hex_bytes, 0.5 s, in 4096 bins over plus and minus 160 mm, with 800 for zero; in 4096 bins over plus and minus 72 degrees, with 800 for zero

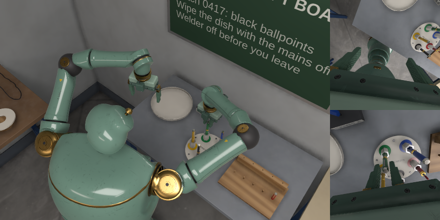R 176 1167 817, 0 100 -1, 76 -1 -65, 22. L -111 965 825, 0 100 0, 93 0 -36, 110. Base. Camera 2166, -2 79 61, 100 3 0

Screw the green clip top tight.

80A80280080080471ACC3800800800800800800000800800800
